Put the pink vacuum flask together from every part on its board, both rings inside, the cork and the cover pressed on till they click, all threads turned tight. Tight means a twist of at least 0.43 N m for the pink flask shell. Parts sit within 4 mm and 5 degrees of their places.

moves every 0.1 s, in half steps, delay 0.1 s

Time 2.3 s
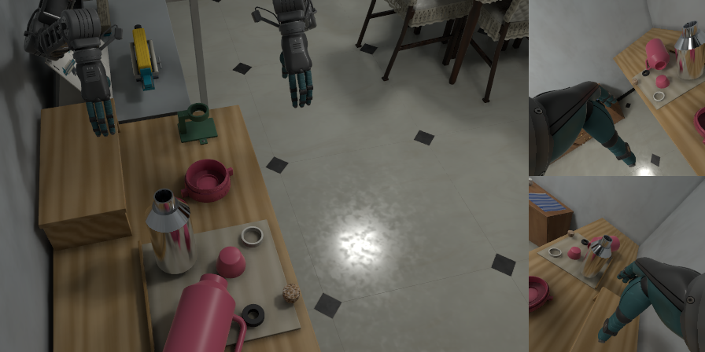C549 R394732503499600500524500403096t515488623i521606624m504606625r487607622e335732581 L509728524500600500476500597096t515512623i521394624m504394625r487393622e518736617

hold
R503498489 L488500503
R510498473 L467500508
R518496452 L443500511
R525494436 L424500513
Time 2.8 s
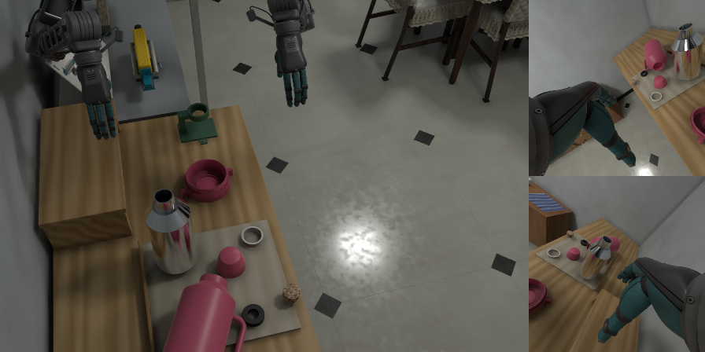C549 R396732497499600500524500403096t515488623i521606624m504606625r487607622e339730577 L503728525500600500475500597096t515512623i521394624m504394625r487393622e515737617

R533492422 L413500515e480504493
R535490414 L415500518e495498491
R536490416 L430500516e492498491
R529492424 L446498511e492496491
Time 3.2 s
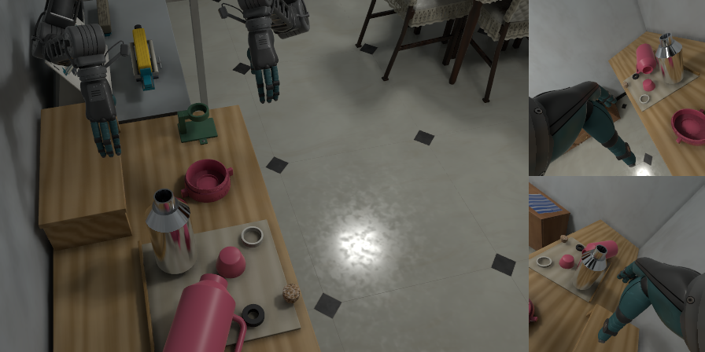C549 R402730482499600501524501403096t515488623i521606624m504606625r487607622e346726568 L487728528500600500475500597096t515512623i521394624m504394625r487393622e513737616

R522494440 L466500506e500494493
R518496456
R511498475
R503500489 L500500500
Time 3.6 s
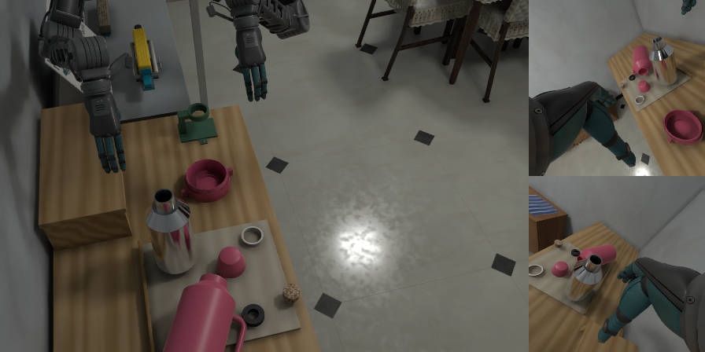C549 R407729470499600501524501403096t515488623i521606624m504606625r487607622e355720560 L481728530500600500475500597096t515512623i521394624m504394625r487393622e512736614

hold
hold
hold
Lm500502500
Li498500500m500519499r500511501
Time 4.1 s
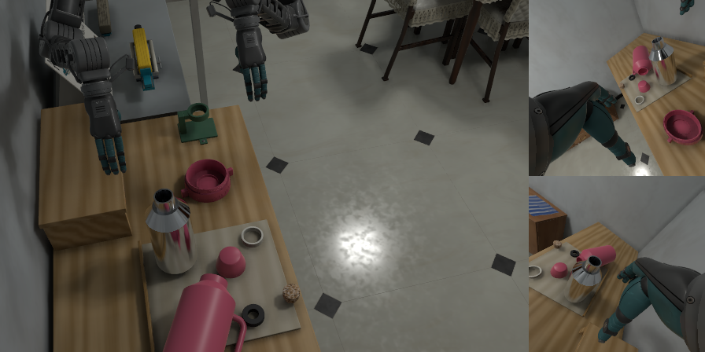C549 R407729469500600500524500403096t515488623i521606624m504606625r487607622e355719560 L481728530500600500476500597096t515512623i521394624m504394625r487393622e512736614

Li496500500m500544485r500542494
Li495500500m502556462r502564467
Li496500500m502543456r503553448
Lm502519467r503526454
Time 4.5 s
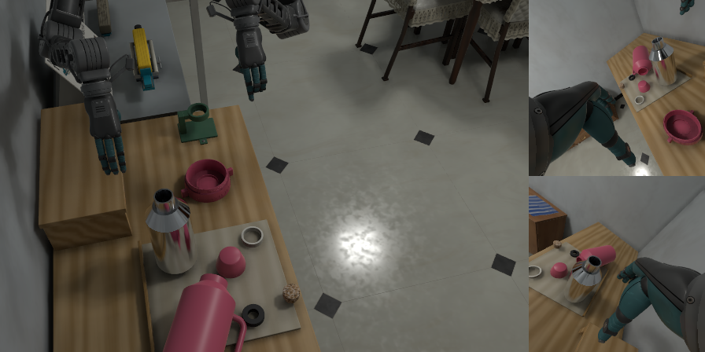C549 R407729469500600500524500403096t515488623i521606624m504606625r487607622e355719560 L481728530500600500476500597077t515512623i517395624m505446601r488448604e512736614

Lr501503475
Lm500501494r500500491
Lm500500496r500499496
Lr500500498 B503500500
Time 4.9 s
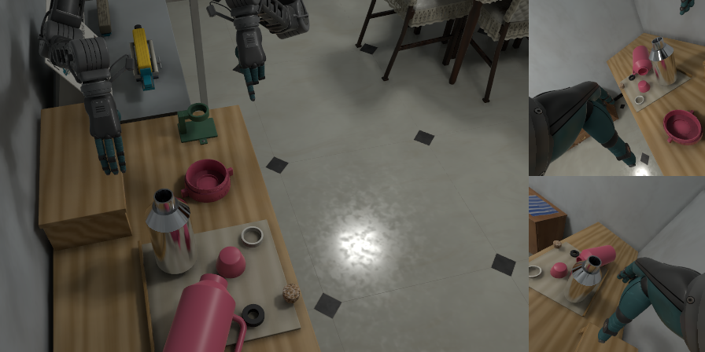C549 R407729469500600500524500403096t515488623i521606624m504606625r487607622e355719560 L481728530500600500476500597072t515512623i515395624m506456577r490460567e512736614

B510500500
B521500500
B532500500
B541500500
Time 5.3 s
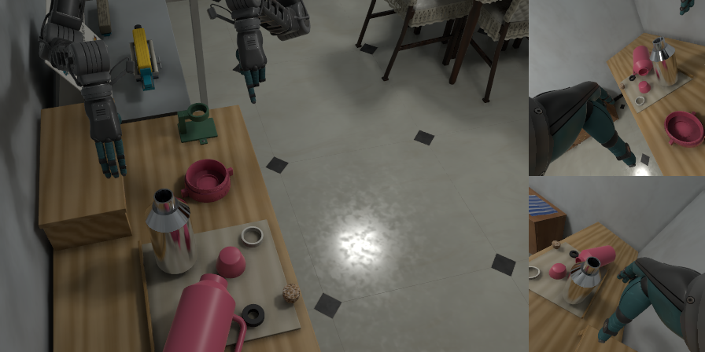C549 R408730464499600500524500403096t515488623i521606624m504606625r487607622e357719552 L482729524500600500476500597072t515512623i515395624m506456575r490460566e514736606

B549500500
B556500499
B562500499
B566500500
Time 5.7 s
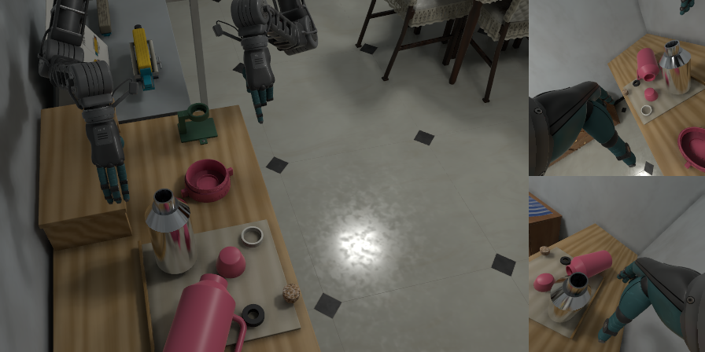C549 R413730445500600500524500403096t515488623i521606624m504606625r487607622e361719536 L487728506500600500476500597072t515512623i515395624m506456575r490460566e518736590

B567500500
B567500499
B566500499
B563500500
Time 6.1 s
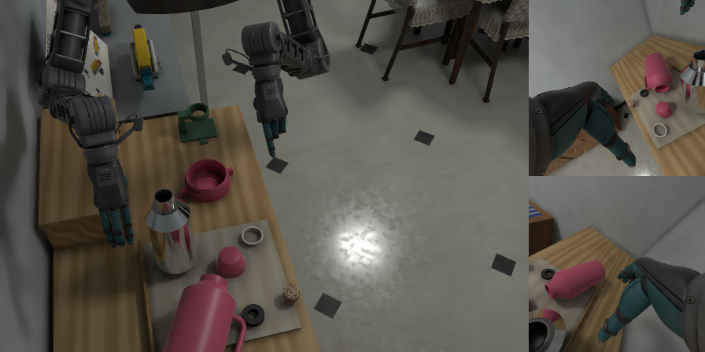C549 R421729414500600500524500403096t515488623i521606624m504606625r487607622e370719501 L495728474500600500476500597072t515512623i515395624m506456575r490460566e527736555

B558500500
B552500500
B545500500
B536500500
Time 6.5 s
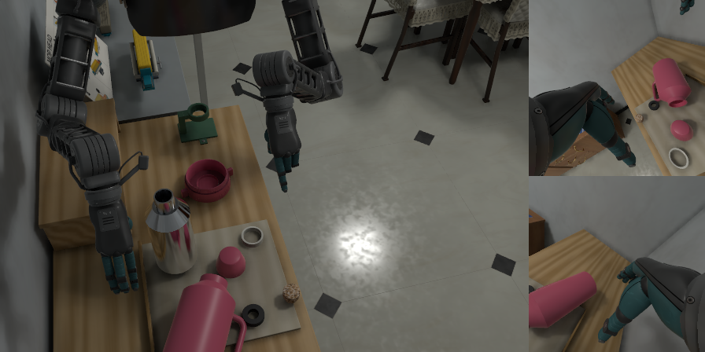C549 R427729390500600500524500403096t515488623i521606624m504606625r487607622e376719478 L501728450500600500476500597072t515512623i515395624m506456575r490460566e533736533

B526500500
B516500500
hold
hold
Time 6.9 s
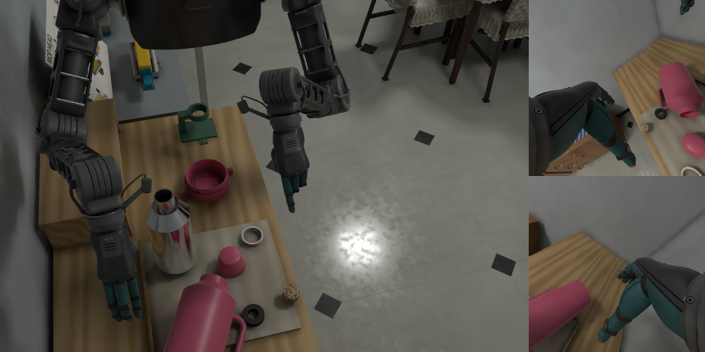C549 R429729380500600500524500403096t515488623i521606624m504606625r487607622e378719471 L504728440500600500476500597072t515512623i515395624m506456575r490460566e535736525

hold
hold
hold
hold
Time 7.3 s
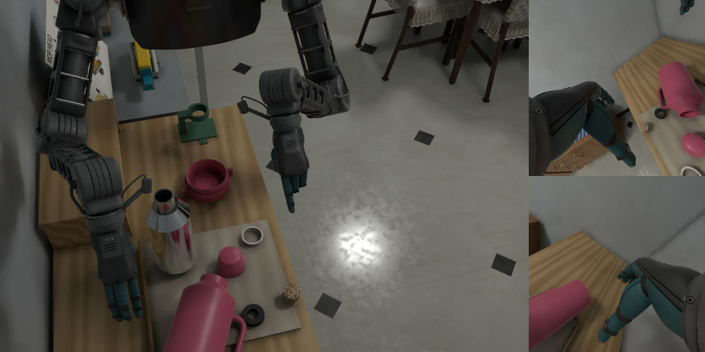C549 R429729380500600500524500403096t515488623i521606624m504606625r487607622e378719471 L503728441500600500476500597072t515512623i515395624m506456575r490460566e535736525

hold
L495518491t500494502i500510502
L491540482500502500500t500488501
L485562472500504500500i500509501
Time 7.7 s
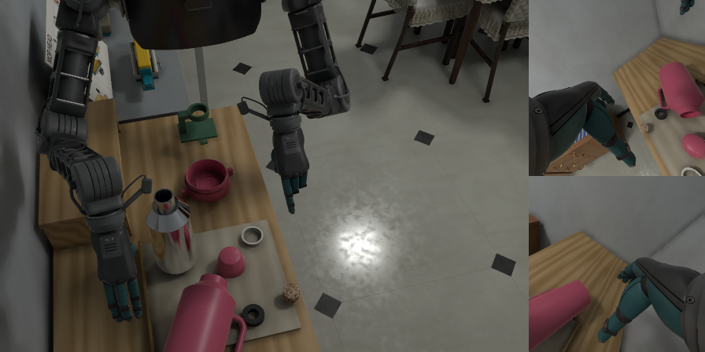C549 R429729380500600500524500403096t515488623i521606624m504606625r487607622e378719471 L503730440500600500476500597070t515512623i515397624m506456575r490460566e534736525

L483576464500506500500t500496500i500505500
L480588458500506500500t500497500
L478596455498506501500t500491501i500509501m500500499r500500499e503502505
L478600455498508501500t500497500i500501500r499500500e512494497
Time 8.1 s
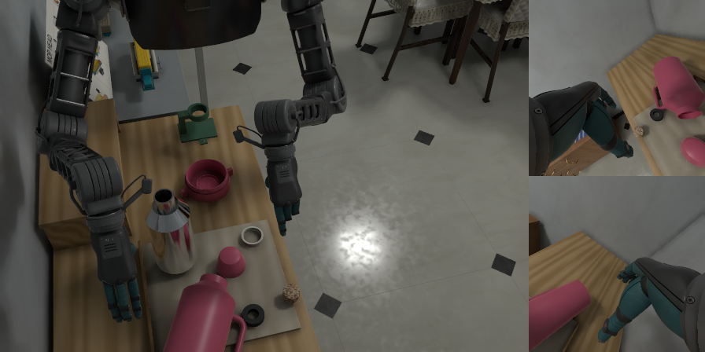C549 R429729380499600500524500403096t515488623i521606624m504606625r487607622e378719471 L499748431500600501480499598054t515501625i515407626m506456575r490460566e533739528

L481600453497508499500t500492500i500509500m500500498r500500499e500496493
L478600452498506501500t500503499i500496499m500501500r500500501e493494485
L475600454498506501500m500500501e494488478
L478598452498506501500e483490475
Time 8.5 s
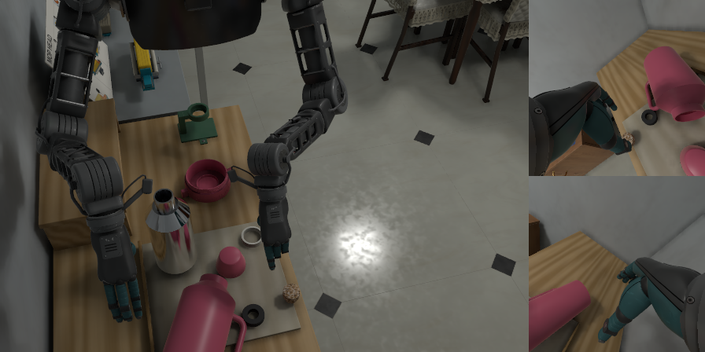C549 R429729380499600500524500403096t515488623i521606624m504606625r487607622e378719471 L494767423500600501485499599044t515494625i515414626m506456573r490460565e532737526

L481598453498506501500
L480590458498506501500
L480578463497506499500
L487558470497504499500
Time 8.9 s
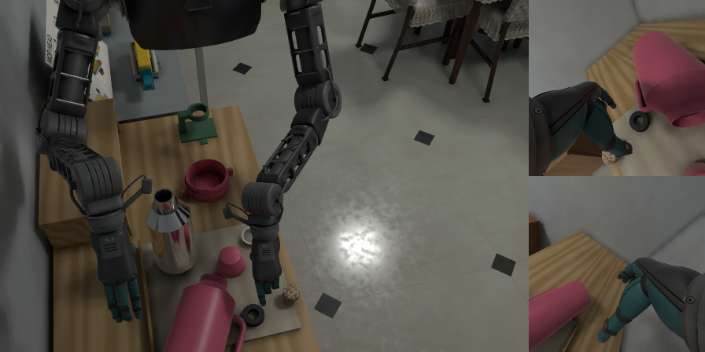C549 R429729380499600500524500403096t515488623i521606624m504606625r487607622e378719471 L489790412500600501490499599052t515498624i515408625m506456575r490460566e524735518

L492540479
L496520489500502500500
hold
hold
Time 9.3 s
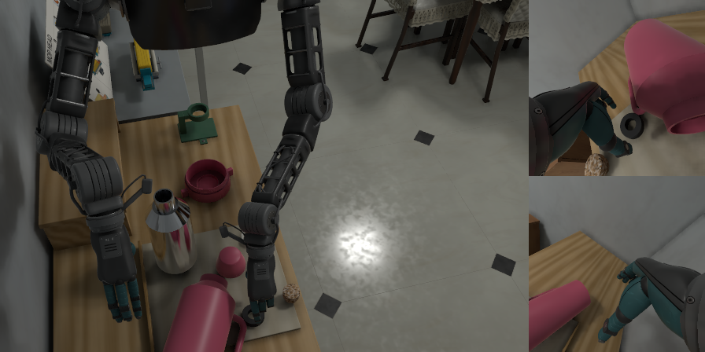C549 R429729380499600500524500403096t515488623i521606624m504606625r487607622e378719471 L488798408500600500492500600052t515498624i515408625m506456575r490460566e521734516

hold
L494514494498500501500
L489528490
L489534490
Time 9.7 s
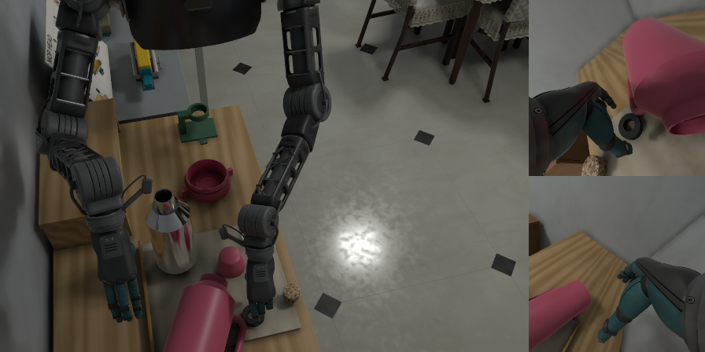C549 R429729380500600500524500403096t515488623i521606624m504606625r487607622e378719471 L487801408500600500492500600052t515498624i515408625m506456575r490460566e519733515

L493536492
L498534497
L498530501e494492490
L500518500e500492493
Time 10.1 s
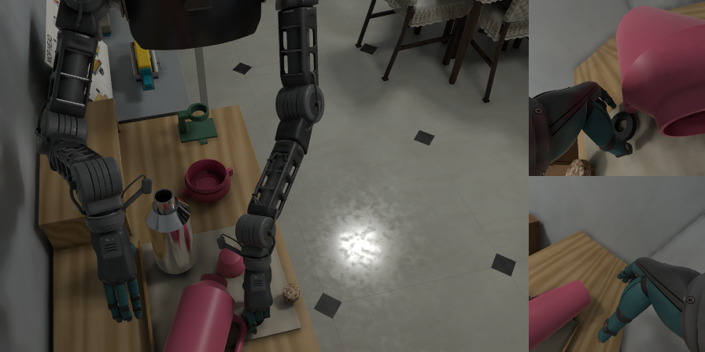C549 R429729380499600500524500403096t515488623i521606624m504606625r487607622e378719471 L485808407500600500492500600052t515498624i515408625m506456575r490460566e515731512

Le501496497
hold
L498500501t500492500i500507500
Lt500486500i500513500
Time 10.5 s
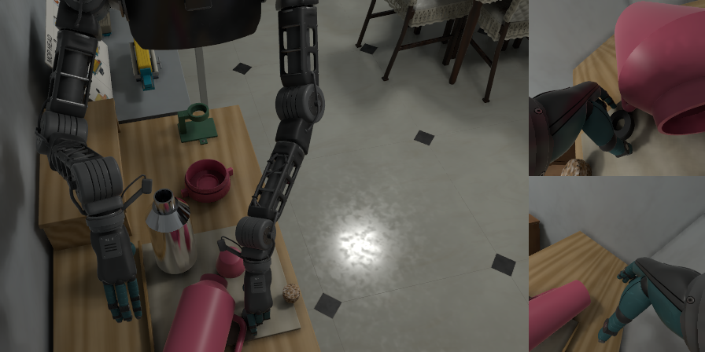C549 R429729380500600500524500403096t515488623i521606624m504606625r487607622e378719471 L486809407500600500492500600050t515497624i515409625m506456575r490460566e515731512

Li500513500
Lt500499500i500503500
Lt500495500i500505500m500500499r500500499
Lt500489499i500511499m500500497r500500497
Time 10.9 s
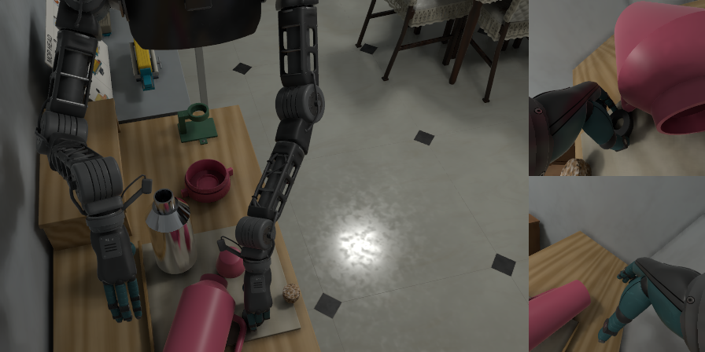C549 R429729380500600500524500403096t515488623i521606624m504606625r487607622e378719471 L486809407500600500492500600036t515488624i515419625m506456574r490460566e515731512

Lt500482498i501518498
Lt501483498m500500497r500500497
L500496500t502482497i502518497m500500497r500500497
L500480500t502481497m500500497
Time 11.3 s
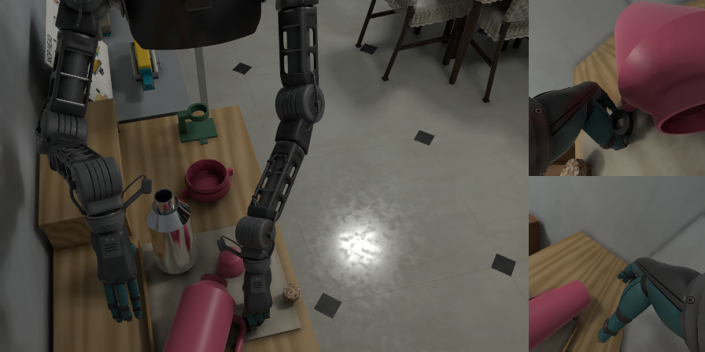C549 R429729380500600500524500403096t515488623i521606624m504606625r487607622e378719471 L486808407500600500492500600031t515485624i515422625m506456571r490460563e515731512

L500458500m500500497r500500497
L504434500t501482497m500500497r500500497
L508416502
L513402506m500500497r500499497
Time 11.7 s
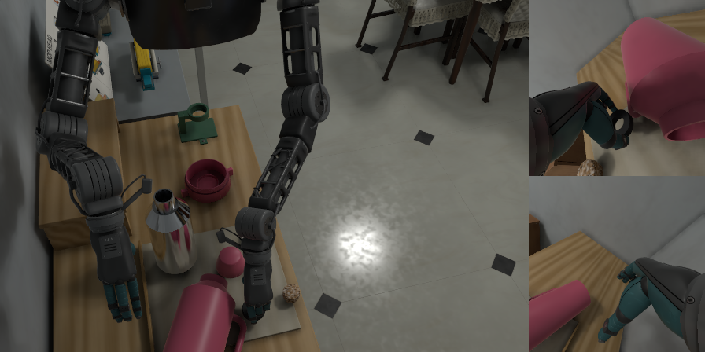C549 R429729380500600500524500403096t515488623i521606624m504606625r487607622e378719471 L486795407500600499492501600031t515485624i515422625m506456567r490460559e521732514

L517396509e544494504
L520394509m500500497
L521394508r500499499
L520402507
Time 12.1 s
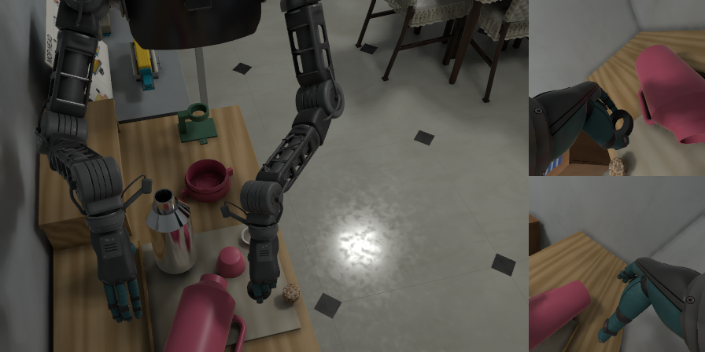C549 R429729380500600500524500403096t515488623i521606624m504606625r487607622e378719471 L490772409500600499492501600031t515485624i515422625m506456564r490459557e530731515

L516416504m500499499r500499499
L512438504
L509456504
L505476501
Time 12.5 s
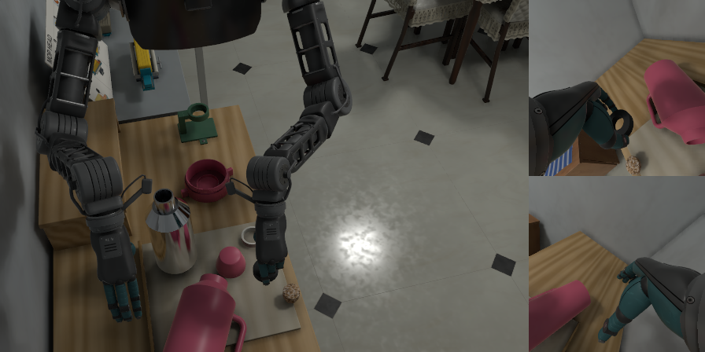C549 R429729380500600500524500403096t515488623i521606624m504606625r487607622e378719471 L493758410500600499492501600032t515485624i515422625m506455563r490458556e533728514

hold
hold
hold
B499500500
B494500500
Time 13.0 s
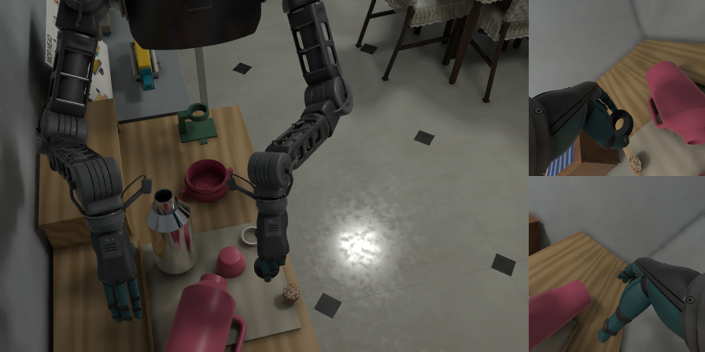C549 R429729380500600500524500403096t515488623i521606624m504606625r487607622e378719471 L494757410500600500492500600032t515485624i515422625m506455563r490458556e533728513

B484500500
B472500500
B461500500
B452500499
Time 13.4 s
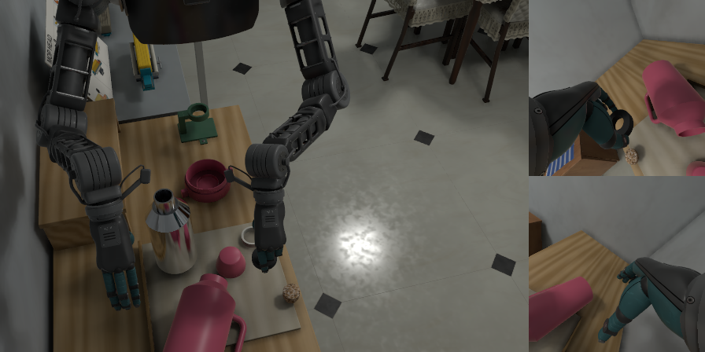C549 R426729391500600500524500403096t515488623i521606624m504606625r487607622e375719482 L491757420500600500492500600032t515485624i515422625m506455563r490458556e530728524

B445500499
B439500499
B435500500
B433499500
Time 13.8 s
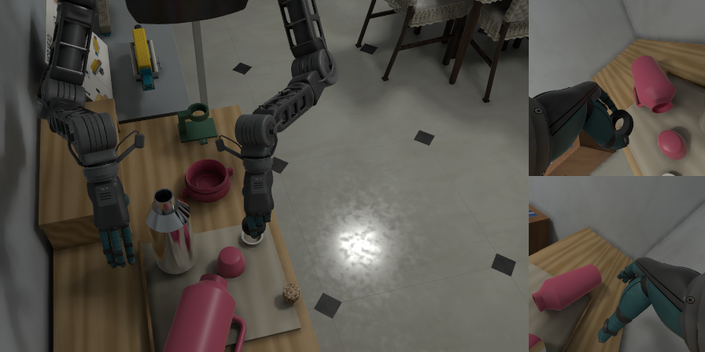C549 R420729416500600500524500403096t515488623i521606624m504606625r487607622e369719507 L484757445500600500492500600032t515485624i515422625m506455563r490458556e524728549

B434499500
B437500499
B442500499
B448500500
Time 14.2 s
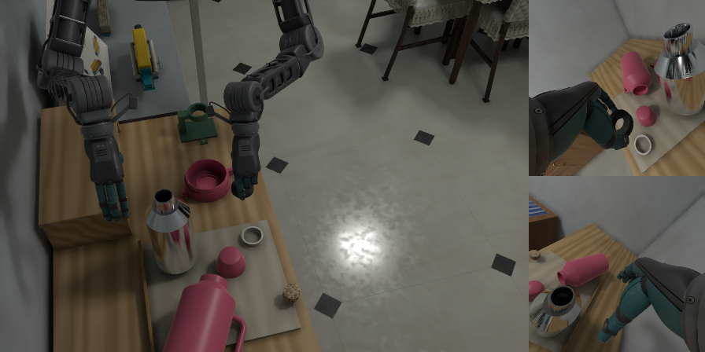C549 R412730443500600500523500403096t515488623i521606624m504606625r487607622e361719534 L477757472500600500492500600032t515485624i515422625m506455563r490458556e517728575

B456500500
B466500500
B477500499
B489500500
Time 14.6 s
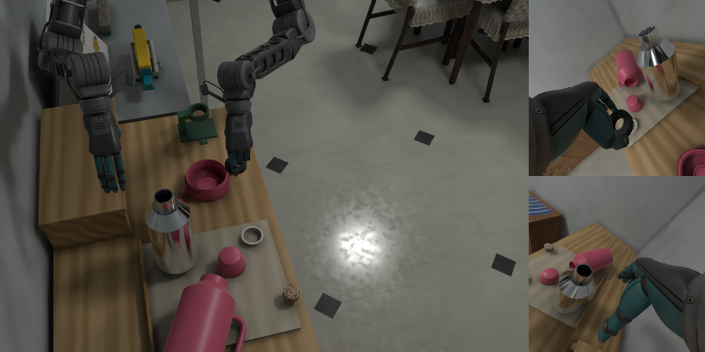C549 R408730458500600500523500403096t515488623i521606624m504606625r487607622e358719549 L473757487500600500492500600032t515485624i515422625m506455563r490458556e513728590

hold
hold
hold
hold
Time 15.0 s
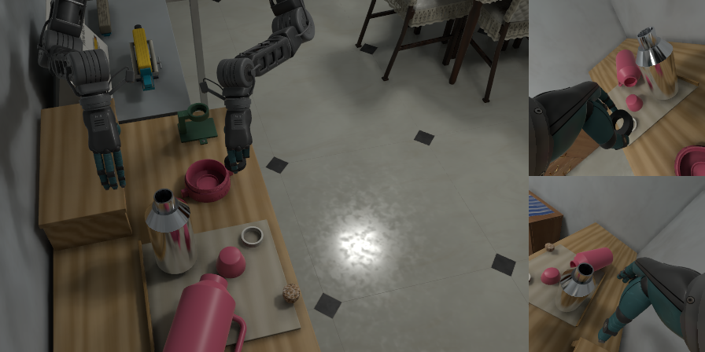C549 R409729458500600500523500403096t515488623i521606624m504606625r487607622e358719549 L473757487500600500492500600032t515485624i515422625m506455563r490458556e513728591

hold
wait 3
Ri501500500r500489501
Ri502500500m501500500r500458494
Rm502500500r502436467
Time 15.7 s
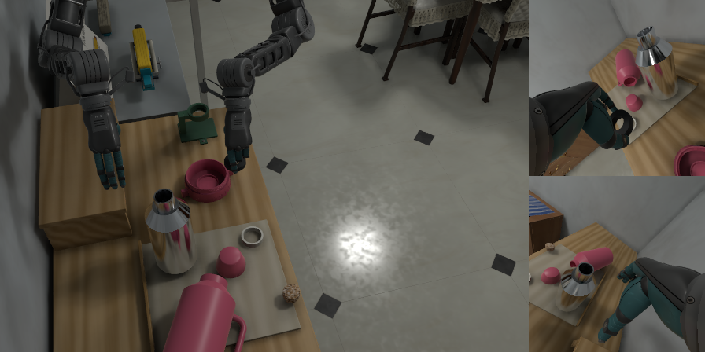C549 R408729458500600500523500403096t515488623i521606624m504606625r487605622e358719549 L473757487500600500492500600032t515485624i515422625m506455563r490458556e513728591

Ri502500500m502500500r503447447
Rr502476456
Rr501496477
Rr500499493
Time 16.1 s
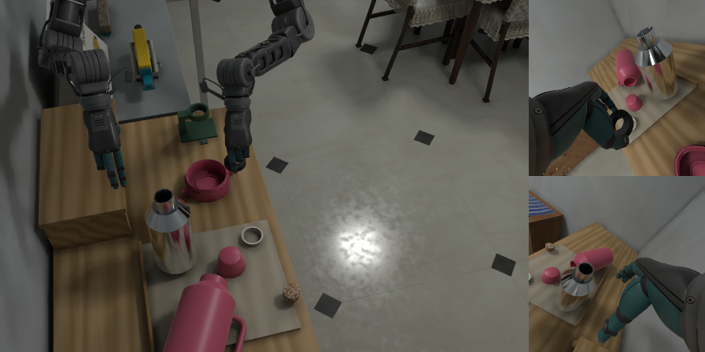C549 R409729458500600500523500403096t515488623i524605624m506606625r490540572e358719549 L473757488500600500492500600032t515485624i515422625m506455563r490458556e513728591

Rt500501500i500499500m500499500r500500495
R511502496500502500500t500512501i500485501m500488500 L492502510e507500503
R530506487500506500500 L479504524500502500500e511504510
R555510479500510500500t500514501i500488500m500488500 L465516539500504500500e505514520
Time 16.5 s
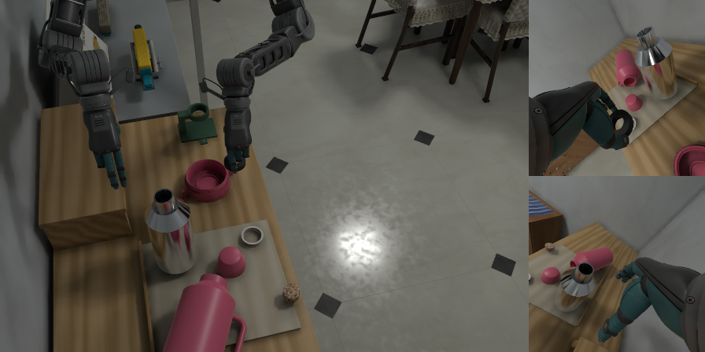C549 R410730458500600500522500403089t515494624i524597626m506600625r490540567e360718548 L472757489500600500492500600032t515485624i515422625m506455563r490458556e514728592

R573512470500512500500t500505500m500495500 L453532554500506500500
R579512469500514500500t500504500m500495500 L444546562500508500500
R579512469500514500500t500505500i500498500m500498500r500500499e560460476 L441558565500508500500
R568512473497512499500t500510501i500495501m500496500r500500497e548462478 L445568563501508502500
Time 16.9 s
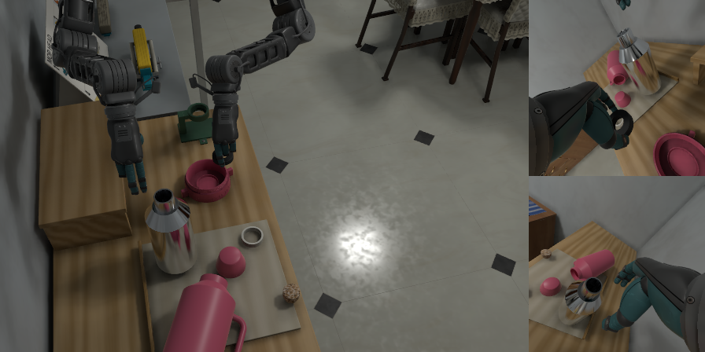C549 R426733451500600501513501401072t515503624i524589625m506591625r490540566e374712543 L461765501500600499497501600032t515485624i515422625m506455563r490458556e513735600

R548508478497510499500t500501500i500500501m500499500r501500500e537472487 L451576555501510502500
R529504490i500502500r500500501 L462578546501508502500
R511500496500502500500 L472578535500508500500
Rt500497500 L480566521500506500500
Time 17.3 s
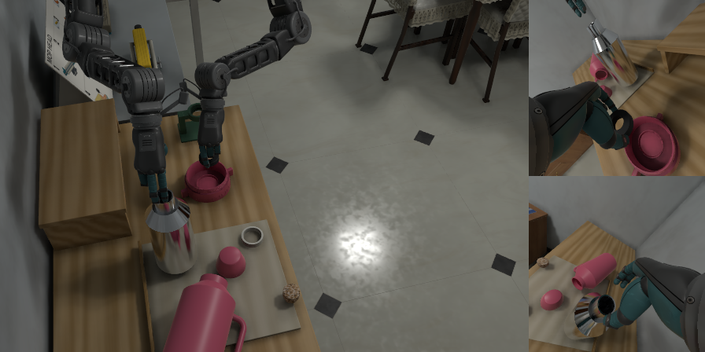C549 R435734447500600500507500400068t515506624i524589626m506589625r490540566e380707542 L452781512499600500503500600032t515485624i515422625m506455563r490458556e511740608

L488550514500504500500
L495530508
hold
L499502498
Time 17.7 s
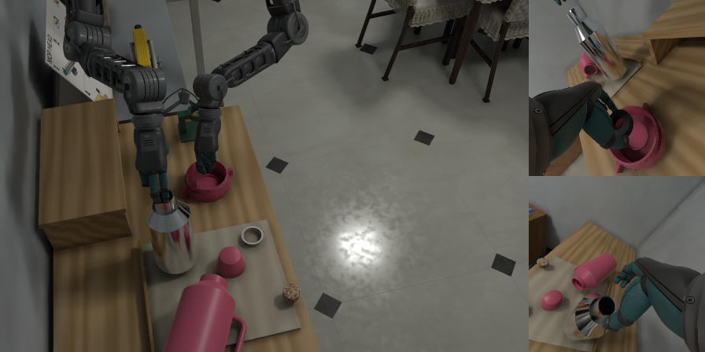C549 R435734447500600500507500400070t515504625i524590625m506589625r490540566e380707542 L450791515499600500506500600032t515485624i515422625m506455563r490458556e510742610

L499500498
hold
L500510500
L500524500
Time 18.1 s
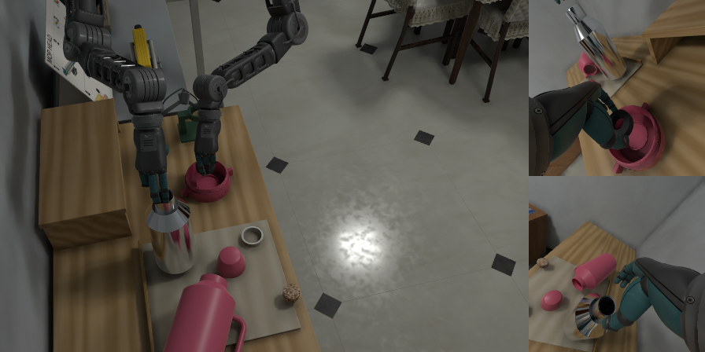C549 R435734447500600500507500400071t515504625i524590625m506589625r490540566e380707542 L449791515499600500506500600032t515485624i515422625m506455563r490458556e510742610

L498536501
L501540502t500482497i502518497r500499500
L500540500e497500499
L500540500
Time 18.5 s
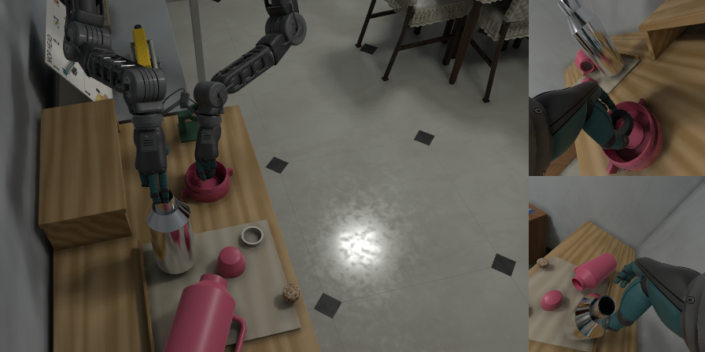C549 R435734447500600500507500400071t515504625i524590625m506589625r490540566e380707542 L449799515499600500506500600032t515485624i515422625m506455563r490457556e508742611

R500500500 L502538499
L500534500
L500528500
L500522500t501483497i501517497
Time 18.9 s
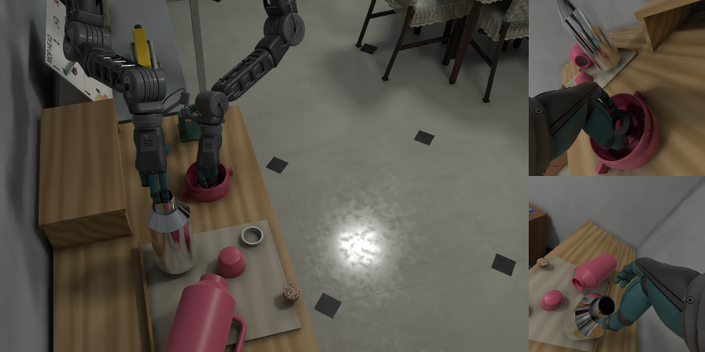C549 R435734447500600500507500400071t515504625i524590625m506589625r490540566e380707542 L449806515499600500506500600032t514485624i516422625m506455563r490457556e507743611

L500514500t501492499i501508499
L500506500t500501500i500499500
Lt500502500i500497500
Lt500504500i500496500
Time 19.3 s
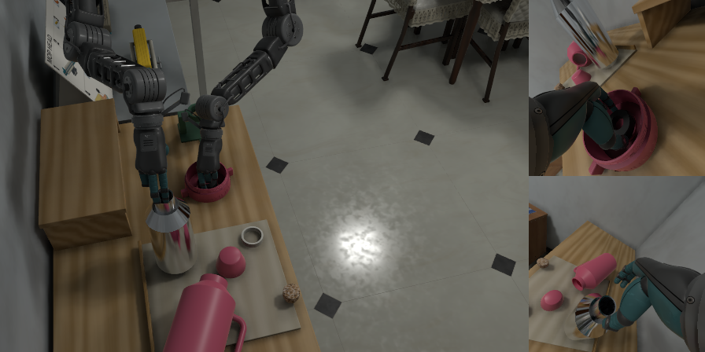C549 R435734447500600500507500400071t515504625i524590625m506589625r490540566e380707542 L449809515499600500506500600034t514486624i516420625m506455563r490457556e506743611

hold
hold
Lt500503500
Lt500503500
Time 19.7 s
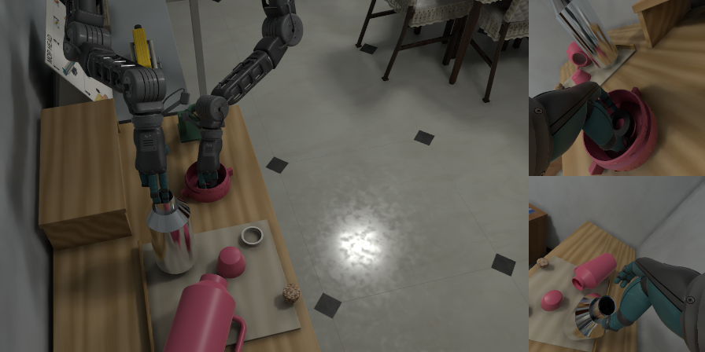C549 R435734447500600500507500400071t515504625i524590625m506589625r490540566e380708542 L449809515499600500506500600037t514489624i516417625m506455563r490457556e506743611

hold
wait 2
L500484500t500499500
R500504500 L500468500
R497520499 L500456500m500501504r500502504
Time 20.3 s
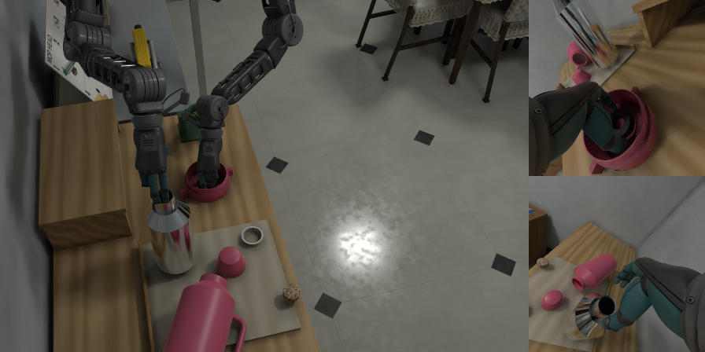C549 R435734447500600500507500400071t515504625i524590625m506589625r490540566e380708542 L449807515499600500506500600040t514491624i516417625m506455563r490457556e507743611

R495538499499502498500 L500450500t501499500m500500506r500501505
R495548499 L500446500m500500506r500501505
R497548499 L500448500m500500506r500501505
R500544500 L502456499i499500500m500501505r500501505
